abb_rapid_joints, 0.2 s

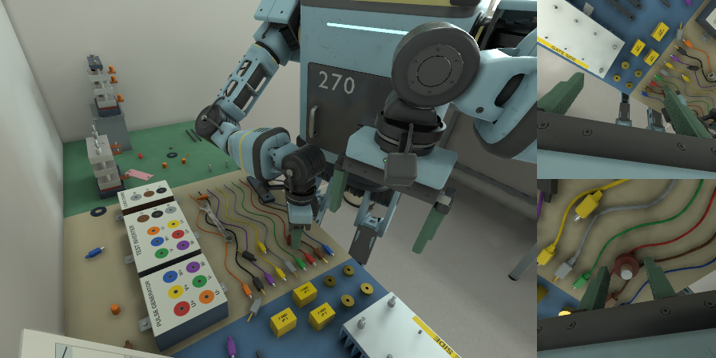R joints 52 15 -81 109 45 -99 136, 280 -7 25, 0 0 -100, -77 -64 1, 48. L joints 95 44 -78 117 -90 99 -107, 393 180 268, 0 0 -100, 0 -100 0, 110. Torso joints 506. Base. Camera 717 234 529, -66 -50 -56, -62 78 4
T_ROB_R: MoveAbsJ [52.4,15.2,-80.7,108.7,44.7,-98.9,136.3], vmax, fine, tool0;
T_ROB_R: g_MoveTo 47.7;
T_ROB_L: MoveAbsJ [94.6,43.7,-78.2,116.9,-90.2,98.8,-107.2], vmax, fine, tool0;
T_ROB_L: g_MoveTo 110.0;
Set_torso [506.4];
Set_base [0.0,0.0,0.0];

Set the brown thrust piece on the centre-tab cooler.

T_ROB_R: MoveAbsJ [51.8,15.3,-81.1,107.9,43.8,-97.8,135.8], vmax, fine, tool0;
Set_base [-0.1,-0.1,0.0];
